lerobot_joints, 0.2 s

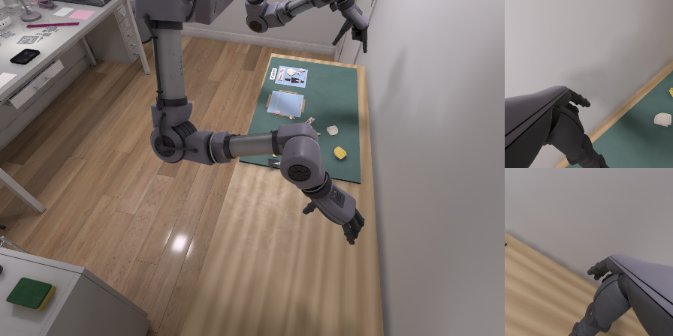R joints 1 26 110 22 -73 9, 488 -386 1041, 0 0 -100, 100 0 0, 96, tips 15 -12 123, 26 105 124, 5 106 125, -16 106 122, -40 102 103. L joints -3 23 132 17 -90 15, 429 330 1115, 0 0 -100, -100 0 0, 72, tips 15 12 123, 26 -105 125, 5 -44 75, -11 -40 66, -27 -38 60. Torso joints 720. Base. Camera 396 -760 1654, -18 59 -79, 94 33 3
{"right_j1.pos": 0.9, "right_j2.pos": 26.0, "right_j3.pos": 110.3, "right_j4.pos": 21.8, "right_j5.pos": -72.6, "right_j6.pos": 9.2, "right_grip.pos": 100, "right_thumb_x.pos": 15.0, "right_thumb_y.pos": -12.0, "right_thumb_z.pos": 123.1, "right_index_x.pos": 25.9, "right_index_y.pos": 105.4, "right_index_z.pos": 124.4, "right_middle_x.pos": 5.0, "right_middle_y.pos": 106.3, "right_middle_z.pos": 125.3, "right_ring_x.pos": -16.1, "right_ring_y.pos": 106.2, "right_ring_z.pos": 121.7, "right_little_x.pos": -39.7, "right_little_y.pos": 102.0, "right_little_z.pos": 103.2, "left_j1.pos": -3.2, "left_j2.pos": 22.9, "left_j3.pos": 132.2, "left_j4.pos": 17.3, "left_j5.pos": -89.8, "left_j6.pos": 15.1, "left_grip.pos": 75, "left_thumb_x.pos": 15.0, "left_thumb_y.pos": 12.3, "left_thumb_z.pos": 123.0, "left_index_x.pos": 25.9, "left_index_y.pos": -105.2, "left_index_z.pos": 124.5, "left_middle_x.pos": 5.0, "left_middle_y.pos": -43.7, "left_middle_z.pos": 74.7, "left_ring_x.pos": -11.3, "left_ring_y.pos": -39.8, "left_ring_z.pos": 66.0, "left_little_x.pos": -27.0, "left_little_y.pos": -37.5, "left_little_z.pos": 59.8, "t1.pos": 719.6, "forward.pos": 0.0, "left.pos": 0.0, "turn_left.pos": 0.0}

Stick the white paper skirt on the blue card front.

{"right_j1.pos": 0.9, "right_j2.pos": 25.9, "right_j3.pos": 110.3, "right_j4.pos": 21.7, "right_j5.pos": -72.6, "right_j6.pos": 9.2, "right_grip.pos": 100, "right_thumb_x.pos": 15.0, "right_thumb_y.pos": -12.0, "right_thumb_z.pos": 123.1, "right_index_x.pos": 25.9, "right_index_y.pos": 105.4, "right_index_z.pos": 124.4, "right_middle_x.pos": 5.0, "right_middle_y.pos": 106.3, "right_middle_z.pos": 125.3, "right_ring_x.pos": -16.1, "right_ring_y.pos": 106.2, "right_ring_z.pos": 121.8, "right_little_x.pos": -39.7, "right_little_y.pos": 102.0, "right_little_z.pos": 103.2, "left_j1.pos": -3.3, "left_j2.pos": 23.1, "left_j3.pos": 132.3, "left_j4.pos": 17.4, "left_j5.pos": -89.6, "left_j6.pos": 15.3, "left_grip.pos": 74, "left_thumb_x.pos": 15.0, "left_thumb_y.pos": 12.0, "left_thumb_z.pos": 123.1, "left_index_x.pos": 25.9, "left_index_y.pos": -104.4, "left_index_z.pos": 124.4, "left_middle_x.pos": 5.0, "left_middle_y.pos": -43.5, "left_middle_z.pos": 74.8, "left_ring_x.pos": -11.3, "left_ring_y.pos": -39.8, "left_ring_z.pos": 65.9, "left_little_x.pos": -26.7, "left_little_y.pos": -37.6, "left_little_z.pos": 59.7, "t1.pos": 719.6, "forward.pos": -38.8, "left.pos": 1.7, "turn_left.pos": -5.9}
